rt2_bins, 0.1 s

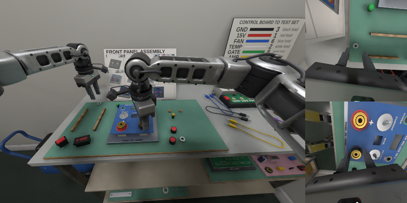R 388 20 82, 0 0 -100, 94 33 0, 40. L 593 280 80, 0 0 -100, -99 16 0, 39. Base. Camera 127 -4 376, 80 -4 -60, -4 -100 0

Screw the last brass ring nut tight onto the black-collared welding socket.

0 128 128 128 128 128 169 163 128 128 128 128 128 128 165 128 128 128
